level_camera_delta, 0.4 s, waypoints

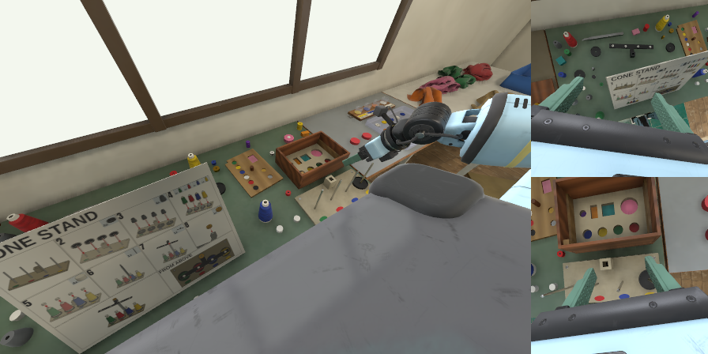R 298 406 428, -28 87 41, 81 -1 58, 78. L -464 142 39, -4 86 50, 100 0 8, 110. Base. Head -30 50. Camera 1367, 0 77 64, 100 0 0

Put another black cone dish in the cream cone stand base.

R350519496500479500500 L500500500 B500500500
